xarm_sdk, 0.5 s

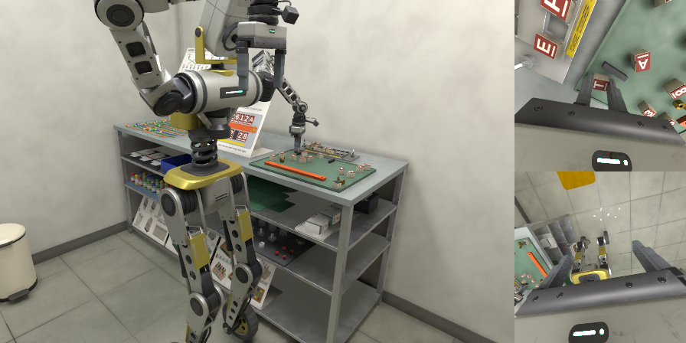R 364 -173 1268, 0 0 -100, 0 -100 0, 110. L -37 620 883, 0 0 -100, 31 -95 0, 25. Base. Camera 839 -754 1326, -60 73 -34, 76 64 2
right.set_servo_cartesian([364.5, -172.6, 1267.5, -180.0, 0.0, 0.0])
right.set_gripper_position(850)
left.set_servo_cartesian([-36.6, 619.8, 882.8, -179.9, 0.0, 18.3])
left.set_gripper_position(194)
base.move(0.0, 0.0, 0.0)

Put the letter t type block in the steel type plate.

left.set_servo_cartesian([-34.1, 626.3, 922.0, -179.8, 0.0, 17.3])
left.set_gripper_position(114)
base.move(-0.1, 0.0, 0.0)
